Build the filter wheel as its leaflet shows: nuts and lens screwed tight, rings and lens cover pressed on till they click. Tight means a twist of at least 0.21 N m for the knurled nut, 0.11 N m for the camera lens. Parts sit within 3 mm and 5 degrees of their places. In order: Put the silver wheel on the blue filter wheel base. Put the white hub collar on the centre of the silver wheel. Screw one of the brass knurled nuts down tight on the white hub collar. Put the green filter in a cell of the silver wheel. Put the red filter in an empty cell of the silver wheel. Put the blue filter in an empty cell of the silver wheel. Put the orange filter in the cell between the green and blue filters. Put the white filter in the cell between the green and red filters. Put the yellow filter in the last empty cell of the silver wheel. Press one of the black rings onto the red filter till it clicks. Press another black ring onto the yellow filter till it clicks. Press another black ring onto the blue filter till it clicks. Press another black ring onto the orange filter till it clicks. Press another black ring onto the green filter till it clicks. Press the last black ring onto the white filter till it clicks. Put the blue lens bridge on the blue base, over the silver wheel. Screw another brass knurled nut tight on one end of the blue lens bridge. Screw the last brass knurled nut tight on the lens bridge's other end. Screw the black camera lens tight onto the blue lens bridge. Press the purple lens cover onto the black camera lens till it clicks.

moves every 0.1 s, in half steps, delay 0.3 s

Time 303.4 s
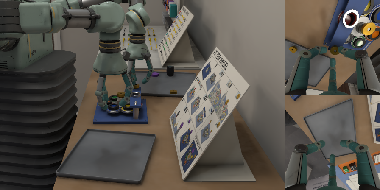C519 R478602530500600500554500416046t500469646i527516647m473515646e419537492 L500616633500600500454500411036t500526646i522487646m477487646e485539699

L614518582499366498500
L610524580499366498500
L600530573500376500500
L584534562500392500500
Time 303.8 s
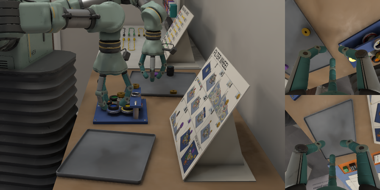C519 R478602530500600500554500416046t500469646i527516647m473515646e419537492 L518618645500600500525500403037t500527647i523486647m477487647e484543705

L560538544502416499500
L536534527501440497500
L518522514501466497500
hold
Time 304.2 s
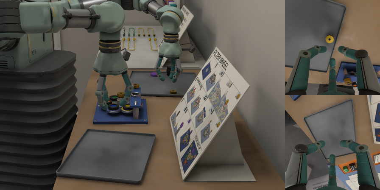C519 R478602530500600500554500416046t500469646i527516647m473515646e419537492 L532624655499600500575500434037t500527647i523486647m477487647e485549707

hold
hold
hold
hold
